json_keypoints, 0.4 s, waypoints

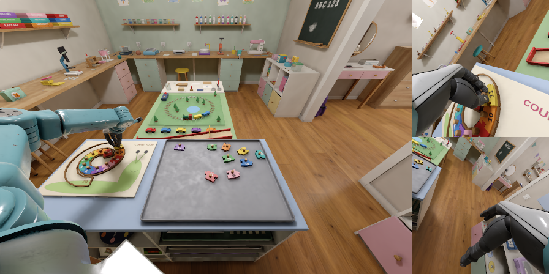R 311 -481 352, 0 0 -100, 100 0 0, 96, tips 15 -12 123, 21 106 124, 4 106 125. L 392 685 48, -13 9 -99, 15 -98 -11, 3, tips 15 -37 124, 24 -55 126, 6 -54 125. Base. Head 29 41. Camera 176 42 530, 66 37 -65, 49 -87 0
{"right": {"points": [311.1, -480.7, 471.7, 253.2, -480.6, 351.7, 369.2, -480.5, 351.8], "thumb": [15.0, -12.0, 123.1], "index": [21.2, 105.6, 124.2], "middle": [4.0, 106.3, 125.3]}, "left": {"points": [407.7, 673.7, 166.8, 393.6, 673.7, 47.1, 390.2, 696.2, 49.6], "thumb": [15.3, -36.8, 124.3], "index": [24.4, -55.1, 125.9], "middle": [6.3, -54.2, 125.5]}, "base": [0.0, 0.0, 0.000], "head": [0.514, 0.710]}

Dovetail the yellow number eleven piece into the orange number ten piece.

{"right": {"points": [311.0, -480.6, 471.8, 253.1, -480.6, 351.7, 369.1, -480.5, 351.8]}, "left": {"points": [404.2, 675.9, 166.1, 389.8, 677.5, 46.6, 387.1, 697.2, 48.8], "thumb": [16.0, -43.7, 122.3], "index": [23.2, -50.6, 124.5], "middle": [6.3, -52.2, 124.4]}, "base": [-0.1, 0.2, 0.000]}
